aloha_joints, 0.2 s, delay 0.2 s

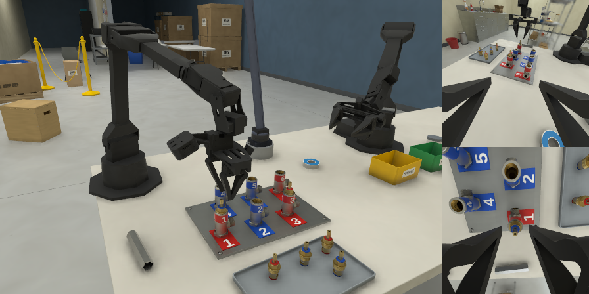R joints 30 9 100 1 72 113, 394 -275 115, -1 1 -100, 99 11 -1, 37. L joints 53 -16 147 141 23 34, 251 132 160, 34 -86 -37, -92 -39 6, 66. Camera 918 -468 440, -88 30 -37, 33 95 0
[0.925, -0.272, 2.562, 2.469, 0.407, 0.588, 1.00, 0.522, 0.151, 1.748, 0.013, 1.250, 1.979, 0.56]

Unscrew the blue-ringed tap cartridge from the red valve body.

[0.925, -0.272, 2.562, 2.469, 0.407, 0.588, 1.00, 0.502, 0.146, 1.803, 0.016, 1.191, 1.958, 0.56]
